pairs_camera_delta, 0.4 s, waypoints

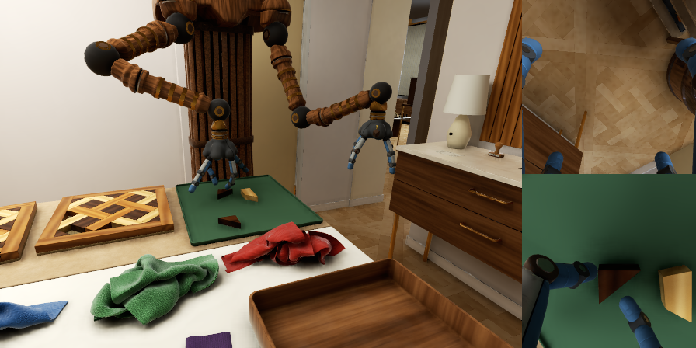R -157 36 1166, -1 95 32, 79 21 -58, 46, tips 0 -33 179, 146 0 158, 0 33 178, -146 0 157. L 462 -48 1243, -1 95 32, -90 13 -41, 195, tips 0 110 179, 110 0 179, 0 -110 179, -110 0 179. Base. Camera 466, 1 -95 -32

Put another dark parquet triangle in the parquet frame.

R: position x=+1 y=+24 z=+8 grip=+1 thumb thumb_x=+0 thumb_y=+0 thumb_z=+0 index index_x=+0 index_y=+0 index_z=+0 middle middle_x=+0 middle_y=+0 middle_z=+0 ring ring_x=+0 ring_y=+0 ring_z=+0 | L: position x=+0 y=+0 z=+0 | base forward=+0 left=+0 turn_left=+0.0
